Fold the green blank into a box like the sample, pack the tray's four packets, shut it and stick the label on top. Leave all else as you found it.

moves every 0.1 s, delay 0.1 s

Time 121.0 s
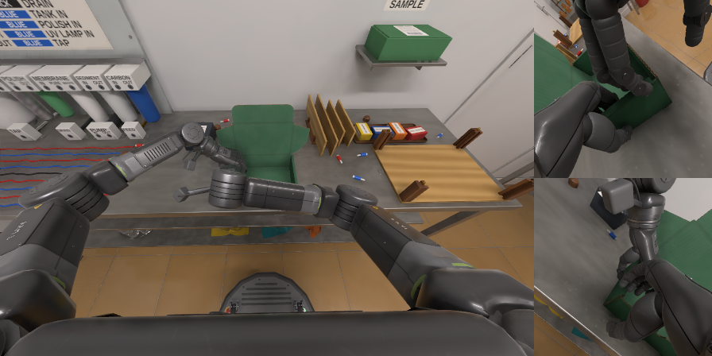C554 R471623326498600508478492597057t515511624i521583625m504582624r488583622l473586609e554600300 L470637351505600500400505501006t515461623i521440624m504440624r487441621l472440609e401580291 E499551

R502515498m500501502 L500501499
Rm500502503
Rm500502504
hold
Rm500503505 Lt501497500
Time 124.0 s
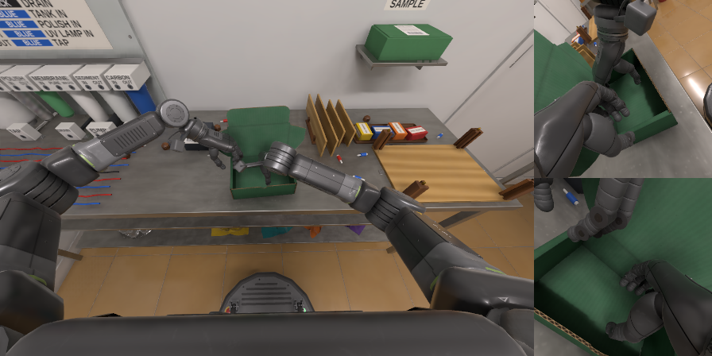C554 R499636350500600500477500597061t515509624i521585625m504585625r487585622l473587609e578599297 L467615346506599492402504480024t515472624i521432625m504432625r488434622l472432609e393570289 E499551

R500516499 L482493495489483497500t500507500i500493500m500493500r500493500l500493500
R501513498 L483493496489483496500t500503500i500498500m500498500r500498500l500498500
R502514498 L483494497488482496500t500508500i500493500m500493500r500493500l500493500
Rt502502501 L483495498488483496500t500503500i500499500m500498500r500498500l500498500
Rt502503501 L484495500489483496500t500506500i500495500m500495500r500494500l501494500
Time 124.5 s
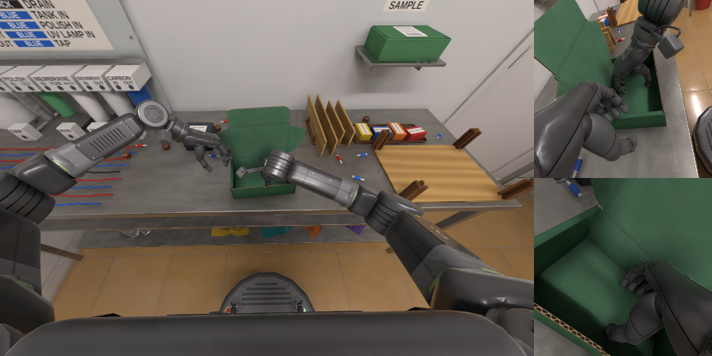C554 R499640352499600501476499597062t514507624i521585625m504585625r487585622l473587609e578601296 L459612344517595476413503451041t515481624i521424625m504424625r488425622l472423609e386569283 E499551

L485495503490484494500
L486496506490484492500l500497500
Rt503504501 L487498509491484491500
L488499511491484490500
Rt503505501 L488498511492484490500
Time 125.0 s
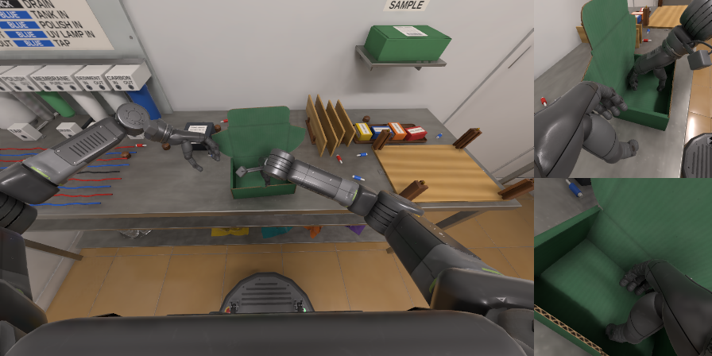C554 R499640351499600501476499597062t514507624i521585625m504585625r487585622l473587609e578601296 L452610345537587468430503428049t515485624i522421625m504421625r487421622l472419609e382570277 E499551

Rm500500501 L488498511492484490500e493501490
L489498511492484490500e494500491
Rt504506501 L490499512491484489500
L491499514492484489500
L495501521492486489500
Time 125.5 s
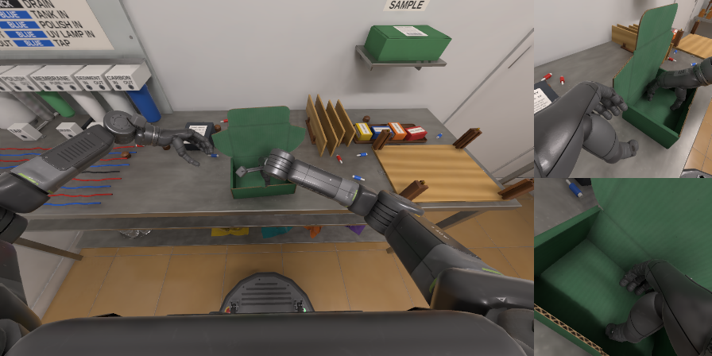C554 R499640351499600501476499597062t514508624i521585625m504585625r487585622l473587609e578601296 L447609351561573470453502412049t515485624i522421625m504421625r488421622l472419609e379571273 E499551

L500501529493488489500
Rt504503500 L506502539494490488500
Rt502505500i500497500m500498500 L510503546496491488500
Rt502509500i500495500m500497500 L513503550496492488500
L514503550496493488500e541509536
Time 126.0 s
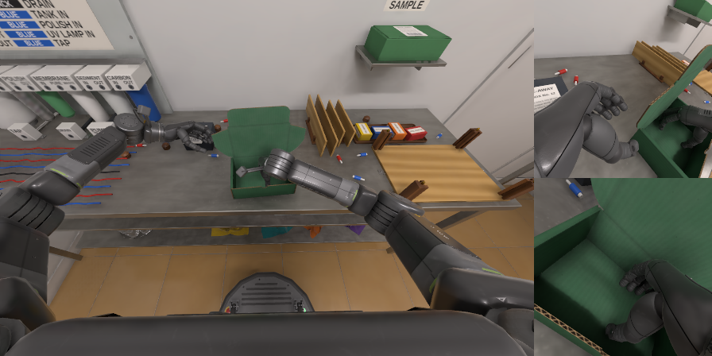C554 R499640351499600501476499597061t514507624i521583625m504584625r487585622l473587609e578601296 L448609368580556476471501404049t515485624i522421625m504421625r487421622l472419609e387577280 E499551

Rt501508500i500499500m500498500 L510502536497495492500
Rt501507500i500501500m500499500 L505501516499497497500
Rt501506500i500502500
Rt501505500
Ri500503500
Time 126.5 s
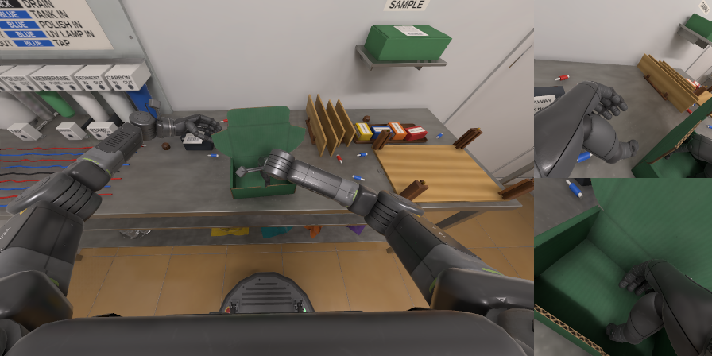C554 R499640351499600501476499597060t514507624i521581625m504585625r487585622l473587609e578601296 L451610380586547480477500403049t515485624i522421625m504421625r487421622l472419609e398579290 E499551

Rt502504500m500499500 L501500501
hold
R503515497t502503501 L504501496500497500500
R503517497 L508503489500494500500
R503518497 L515507487500495500500
L522509489500497500500
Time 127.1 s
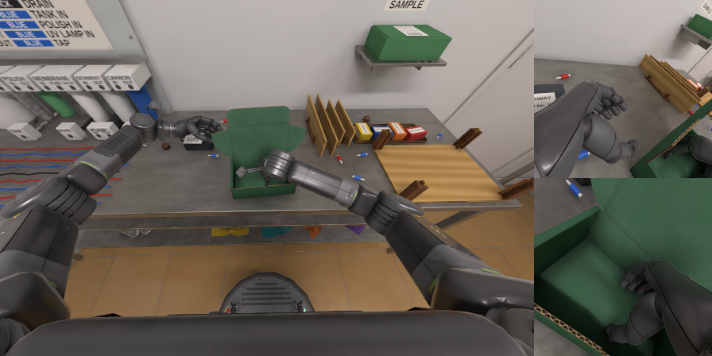C554 R499640351499600501476499597061t514507624i521582625m504584625r487585622l473587609e578601296 L452610378587547483481500402049t515485624i522421625m504421625r487421622l472419609e395580287 E499551

L520509481500497501500
L512507467501496503500
L508503466501495506500
Rm500500501 L510501475501496507500t500503500e479480486
R503518497 L514493486500496508500t500507501e486471498
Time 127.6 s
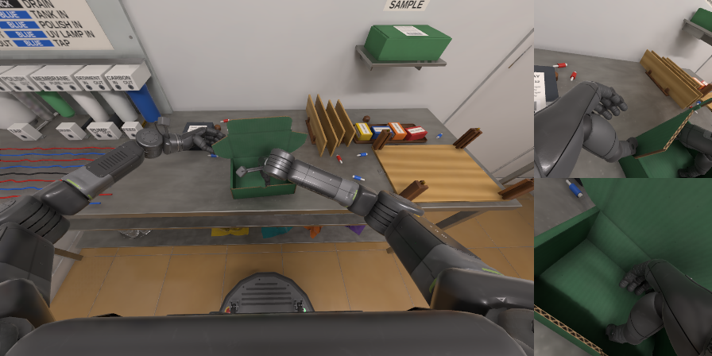C554 R499640351499600501476499597061t513507624i521582625m504584625r487585622l473587609e578601296 L460614367586551490488501401044t515480623i522421625m504421625r487421622l472419609e386581277 E499551

Rt502503501 L516486491500496509500t501510501r500499500l500499500
L519478497500495509500t502512501i499498500m500498500r500498500l500498500
L520475502500495508500t502505501i499501500m500501500r500502500l500501500
L521476506501497506500t503496500m500501500r500502500l500502500
L520483506t503486499i500506500m500503500r500505500l500505500
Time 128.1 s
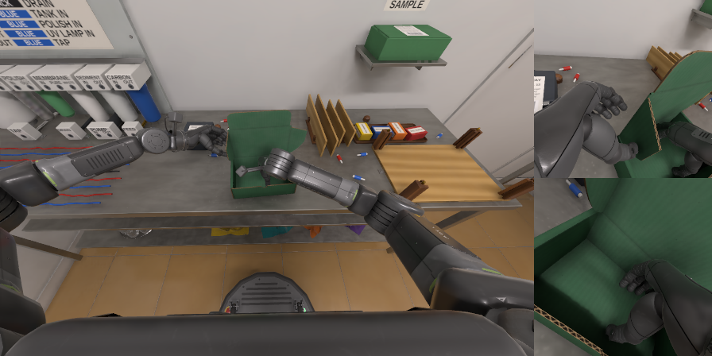C554 R499639352499600501476499597061t513507624i521582625m504584625r487585622l473587609e578601297 L467607363578562497496500400053t512488624i521420625m504420625r487420622l472418609e382563279 E499551

L517491505t504475496i500511499m500505500r500503500
L513496504t504470493i500515498m500507499r500504500l500504500
L511499504t504476493i500513497m500508498r500505500l500504500
L510500504t502488497m500505499
L510500505t501499500i500506499m500501500l500502500
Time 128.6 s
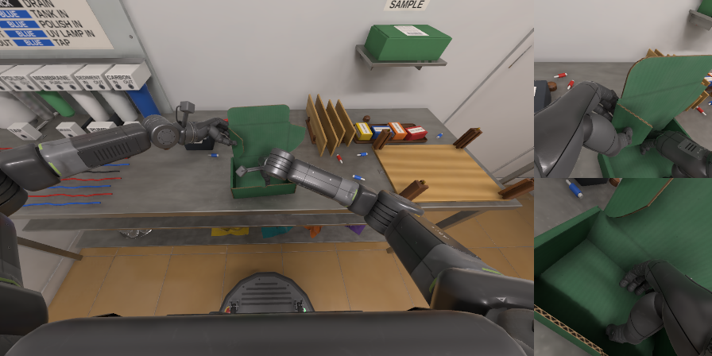C554 R499639352499600501476499597062t513507624i521583625m503584625r487585622l473587609e578601297 L474603364576564498497500400017t515462620i520433624m504428624r488426622l472424609e385559284 E499551

L509499505500500500500t500496499i500509498m500504500r500504500l500504500
L509500505t501493498m500505500r500505500l500506500e505496506
L508500505t502490497i500507499
L507500505t503485494i500508498m500504499
L507500505t503485494m500503499r500501500
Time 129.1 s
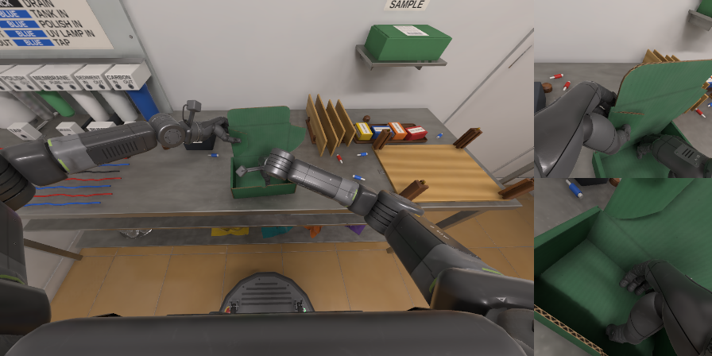C554 R499639352499600501476499597062t513507624i521583625m503584625r487585622l473587609e578601297 L477603366577564498497500400007t514459620i520440623m504435623r488433622l472431609e387558286 E499551

L508501506t503485493i500510496
L509501506t504481492i500515495m500506499r500504500l500504500
Lr500505500l500505500
Lt503485494i499513496
L504501500t501494497i499505498m500500499r500499500l500499500
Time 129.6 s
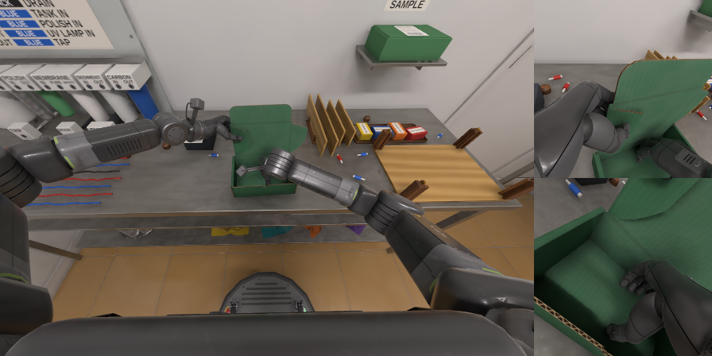C554 R499639352499600501476499597061t512508624i521584625m503584625r487585622l473587609e578601297 L478603368577564499498500400002t514457620i521439623m504440623r488437622l472435609e389558288 E499551

L503501499t500499499i500501499m500500499
L502501499t500500499i501501500m500499500r500497500l500497500
L500501499
L499500499i500500499m500498501r500498500l500498500
L498500499t501500500i500500499m500498500r500497500l500497500
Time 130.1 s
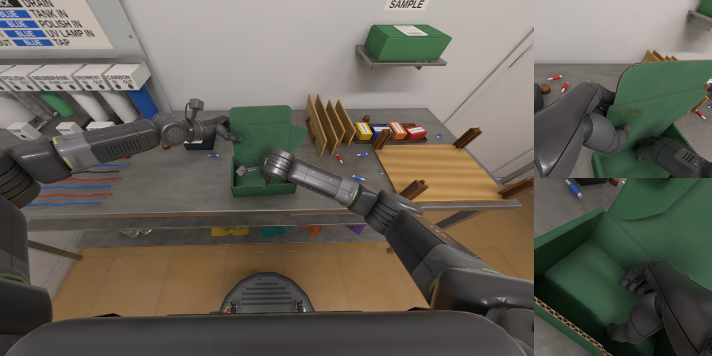C554 R499639352499600501476499597061t513508624i521584625m503584625r487585622l473587609e578601297 L478603367577564498497501400005t514459620i521438624m504439622r488435622l472433609e388558287 E499551

L497500499t500509502i500493500m500492501r500492500l500492500
L495499499t501511503i500495501m500496501r500498500l500498500
L479496497t501517503i500489501m500492501r500495500l500495500
L461492494t501514502i500496501m500496501r500499500l500499500
L455491494t501514501i500492501m500491501r500494500l500494500
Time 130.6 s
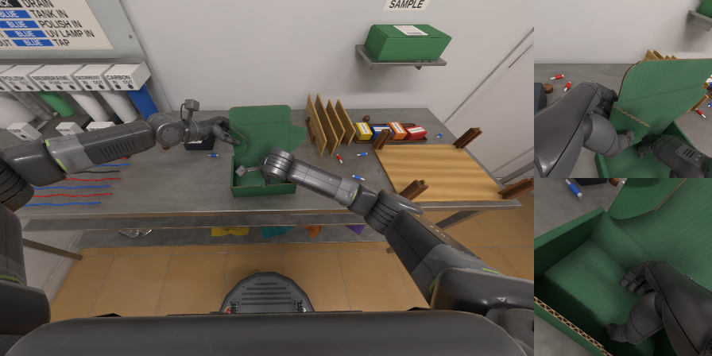C554 R499639352499600501476499597061t513508624i521584625m504584625r487585622l473587609e578601296 L474602365577564498497501400026t515472623i521430624m504432624r488430622l472428609e385558285 E499551

L464492495t500509501i500493501m500491501r500492500l500492500
L480495498t500505500i500495500m500494500
Lt500501500m500498500
L501500501r500499500
hold
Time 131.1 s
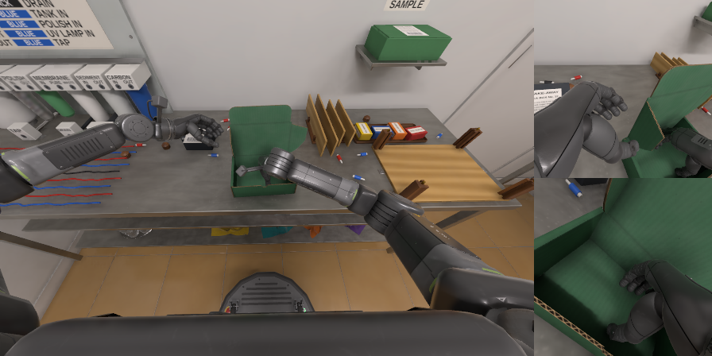C554 R499639352499600501476499597061t512508624i521584625m503584625r487585622l473587609e578601297 L459599363577564498497501400049t515485624i521421625m504421625r487420622l472418609e379559275 E499551

hold
Lm500499500
R503517496 L500500500
R503500496 L495502484500501505500
R503477495 L489505463500502512500e484482476
R504455495 L488505450501503517500
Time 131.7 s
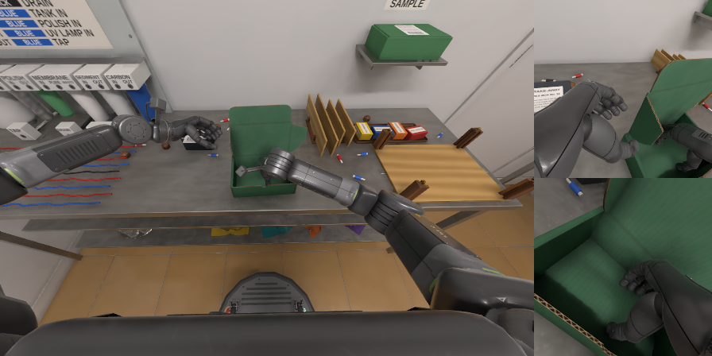C554 R500639350500600500476500597060t514510624i521584625m504585625r487585622l473587609e578600296 L458600358574568497496500400049t515485624i521421625m504421625r487420622l472418609e377558273 E499551

R506440494501500502500t500501500i500498500m500498500r500498500l500498500e507478512 L492505446502503519500
R517448489499499506500t500503500m500499500 L505507453501503519500
R530459485497498511500t500500499m500499500r500499500 L519508463501502520500
R543472485495498515500t500500499m500499500r500496500l500497500 L534509474501502521500
R550478488495498517500t500511499i500494500m500496499 L543509480502501521500t500501500i500499500m500499500r500499500l500499500
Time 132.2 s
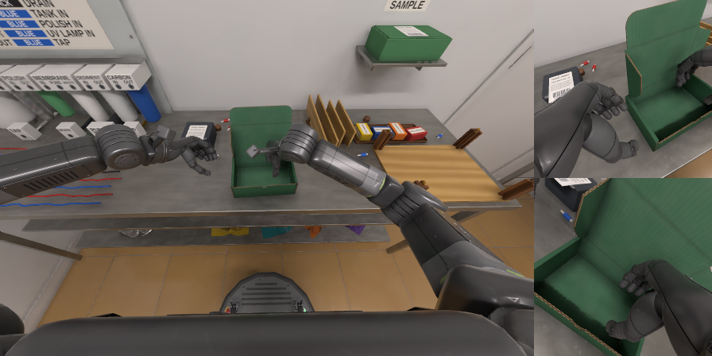C554 R508616346490599498475499597056t515511624i521582625m504583625r488583622l473585609e587594298 L459605337548588496492500400049t515485624i521421625m504421625r487420622l472418609e372552263 E499551

R551485499494498519500t500502500i500499500m500499500r500499500 L547509487502500521500
R548490510494498520500t500504500i500497500m500498500r500499500 L549510493502500520500t500502500i500498500r500498500l500499500
R546493521494499520500t500498500i500501500m500498500 L553510501502500519500t500504500i500496500m500497500r500497500l500497500e560496565
R545495527494499520500 L555511509502500518500t500502500i500498500m500499500r500499500l500499500e573494562
R545496530494499520500 L550513519502500516500t500504500i500496500m500496500r500496500l500496500e572496550
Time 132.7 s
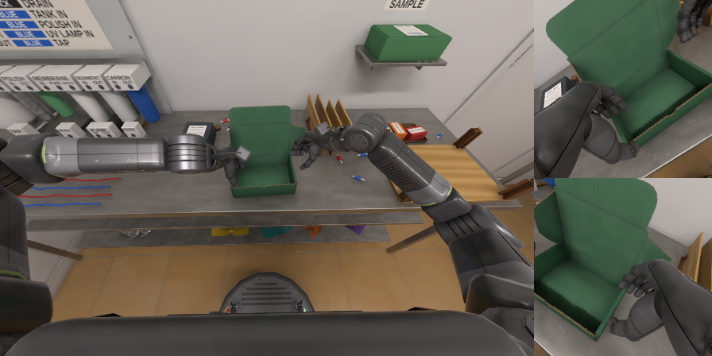C554 R529609349459590488472500596048t515516624i521579625m504580625r488580622l473582609e610592282 L481610333516599499492500400055t515488624i521418625m504418625r487418622l472415609e390552290 E499551

R545497531495499520500 L543517526502501513500t500502500i500499500m500498500r500498500l500499500
R537497532495499520500 L528523533502501508500t500502500i500498500m500498500r500498500l500498500
R526498535495498520500 L514529537502502503500
R509500540494497519500 L503539530e515522504
R496502545494496518500 L499547517e510526501
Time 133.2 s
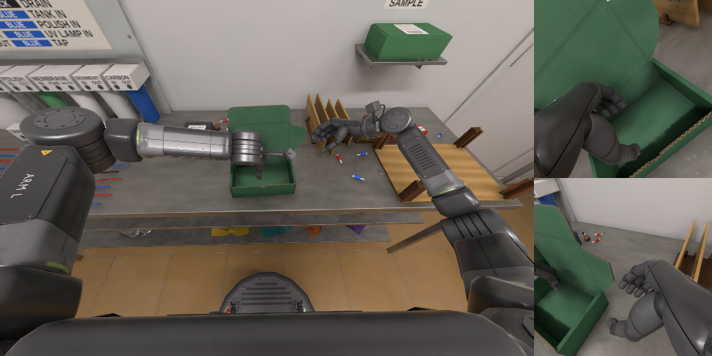C554 R546607366431569478470500595049t515515624i521579625m504579625r488580622l473582609e611592280 L495621349500600501491501400060t515490624i521415625m504416625r487415622l472413609e416554306 E499551

R488502542495497515500 L498543505e506524499
R486503535496498512500 L498532500
R487502530497498509500 L499520499
R488502524498498508500 L499518498
R492500514499499505500 L499516499
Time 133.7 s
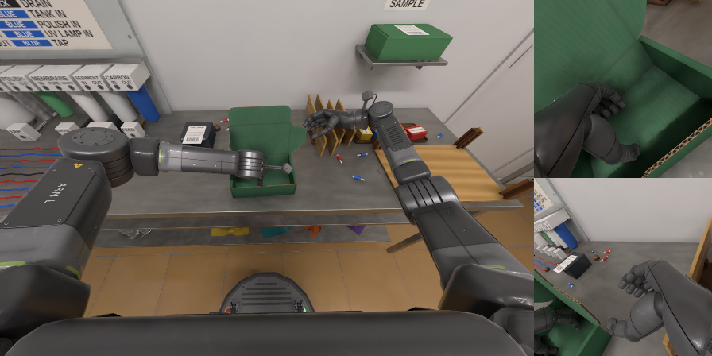C554 R540608385419549469464500593049t515515624i521579625m504579625r488580622l473582609e591589298 L496639351500600501490501401060t515491624i521415625m504416625r487415622l472413609e420565306 E499551

L498515499
L498516498
Lm501499501
Lt502498501
Lm501498501
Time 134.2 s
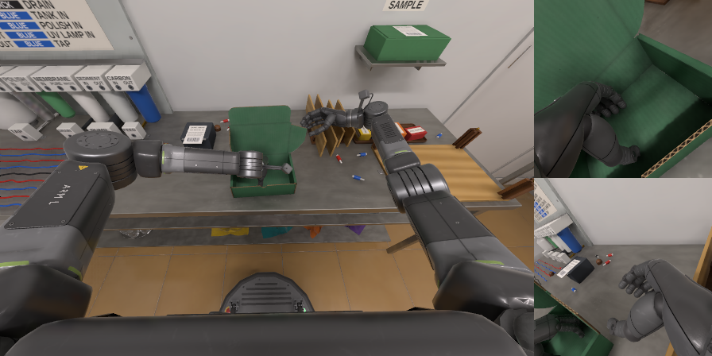C554 R539608388417547468464499593049t515515624i521579625m504579625r488580622l473582609e585584304 L496640353501600501490501400062t514493624i521415625m504417625r487415622l472413609e421566307 E499551

Lt502497501
Lt502496502
R499500501 Lm501497501
R499501502
Lt503496501
Lt502498500i500501500m500498500
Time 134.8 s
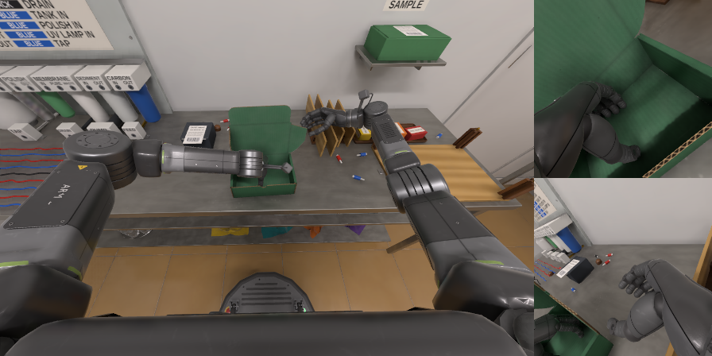C554 R539608388418547468464499593049t515515624i521579625m504579625r488580622l473582609e584584304 L496639353501600501490501400061t514492625i521415625m504417625r487415622l472413609e421566307 E499551

Lt501493500i500504500m500501500
Lt502487499i500508500m500503500
Li500506500
R492501500 Lt502490500i500501500m500501500
R481503497 L497517497t501492500i500498500
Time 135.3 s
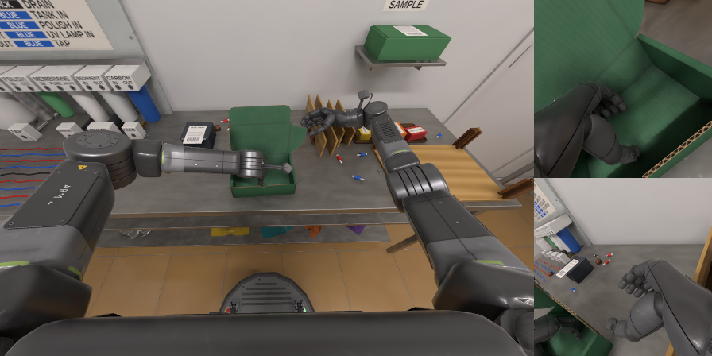C554 R539608388418547468464499593049t515515624i521579625m504579625r488580622l473582609e584584305 L496639353501600501490501400058t514492624i521422625m504417625r487415622l472413609e421566307 E499551

R473507494 L497518497t501493500i500497500
R472509492 Lt502495500i500496500m501500500
R481508485 Lt502496500
R493505477
R502503473500502499500e529520472 Lt501497501i500496501
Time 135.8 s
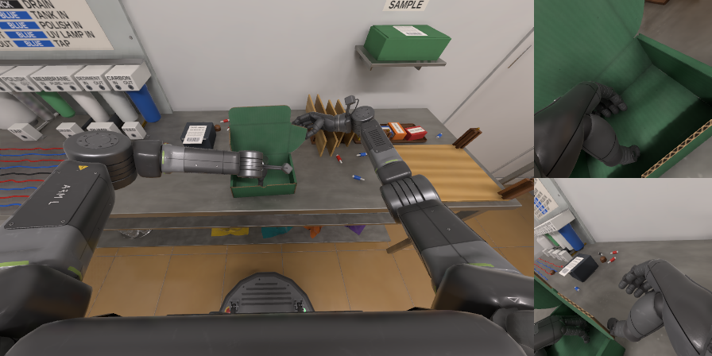C554 R529611384418547468464499593049t515515624i521579625m504579625r488580622l473582609e584592300 L496639353501600501490501401059t514492624i521421625m504416625r487415622l472413609e421566307 E499551

R503503474500504497500t500499501
R499502478501504495500t500496501
R494501482502504494500t500494501 Li500496500m500498500
R490496487502505492500t501491501 Lt502498501
R486491491502505491500t501490501i500499500l499499500
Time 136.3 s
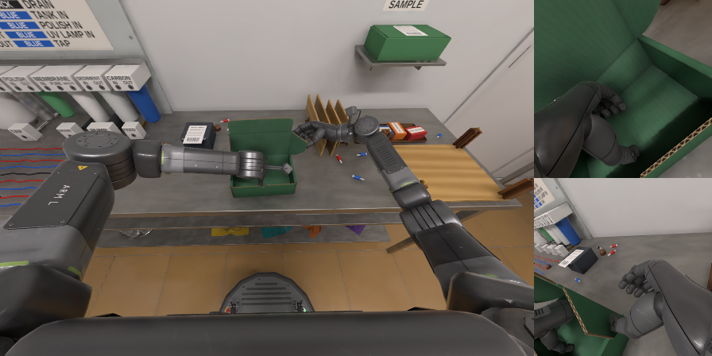C554 R529612372419553474469499595043t514521624i521579625m504579625r488580622l473582609e597599288 L496639353501600501490501400058t513492624i521420625m504418625r487415622l472413609e420566307 E499551

R483483496502505491500t502487501i500502500m500502500r500502500l499501500
R481478500502505492500t502494500i500499500m500499500r500499500l500498500
R480479502501504495500t503504500m500499500r500498500
R480484502t503516499i500494500m500497500r500495500l500496500
R482491501t504525496i500489499m500495499
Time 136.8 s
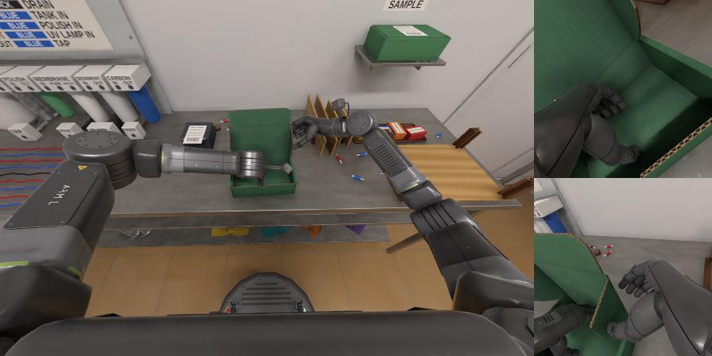C554 R521605370425564483477500597052t513512624i521579625m504579625r488579622l473581609e600596289 L496639353501600501490501401058t513492624i521419625m504418625r487415622l472413609e420566307 E499551

R486496501500500500500t504532491i499484497m500492498r500495500l500496500
R489499502t503522494m500492499r500495500l500494500
R490500502t501508499r500493500l500493500
R490500503i500492499m500497500
R490501503t501499501i501496500
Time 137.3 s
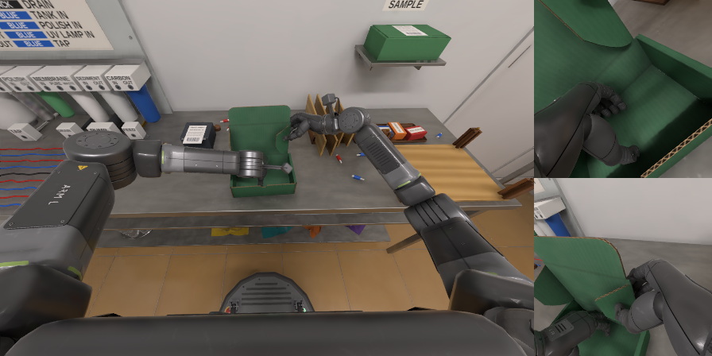C554 R515603369425564483478500597013t514539620i520566623m504569624r488571622l473573609e597595291 L496639353501600501490501401059t513492624i521419625m504417625r487415622l472413609e420566307 E499551

R491501504t501502499
R491502504t502508498i500494499m500495500r500499500l500499500
R493501504t503518493i500489497m500493499r500495500l500495500
R494502504t503518493i500489497m500493499
R494501505t502516493i500489497r500497500
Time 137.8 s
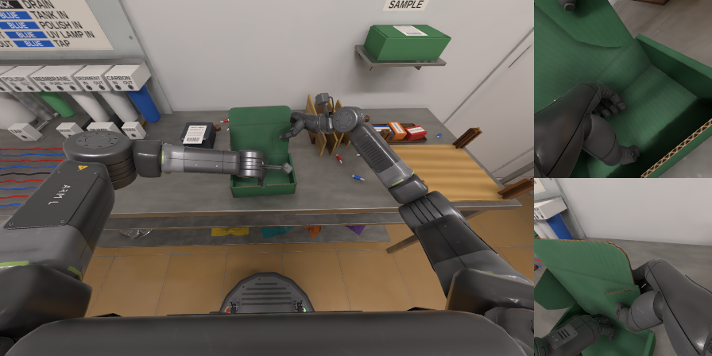C554 R512603370425564483477500597006t514541620i521560623m504564623r488567622l473569609e595595293 L496639353501600501490501401059t513492624i521419625m504417625r487415622l472413609e420566307 E499551

R493501505t502518492i499486495m500495499r500497500l500496500
Rt502517493i499485495r500496500l500496500
Rt502514495i500488496
R495502500t501506498i500495499m500499500r500501500l500501500
R497502500t500501500i500499500m500500499
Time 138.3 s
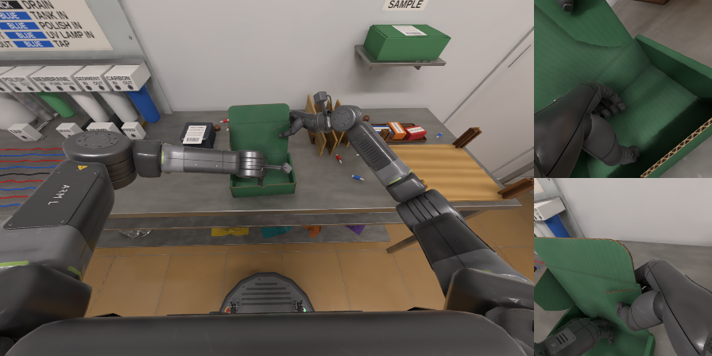C554 R511603372425564483478500598003t514542621i521560624m504559623r488560622l473562609e593595294 L496639353501600501490501400059t513492624i520419625m504416625r487415622l472413609e420566307 E499551

R498502499t500500499i500501500m500501500r500503500l500503500
R499502499t500502499i500499500m500499500r500501500l500501500
R502501499t501502499i500499499m500501500r500501500l500501500
R503500500t501501500i500500499m500501500r500502500l500501500
R504500500t500493500i500507500m500508500r500508500l500508500
